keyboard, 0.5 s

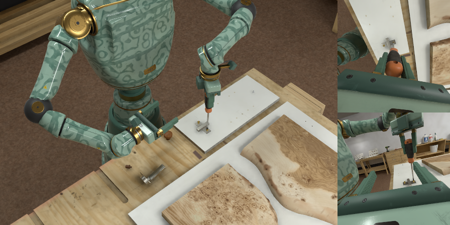R -31 1211 1112, 76 -10 64, 65 -1 -76, 96. L 126 1191 1150, 2 100 0, 20 -1 -98, 31. Base. Camera 2274, -1 74 68, 100 1 0

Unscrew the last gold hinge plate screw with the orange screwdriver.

L> a1 w1 q50 x9
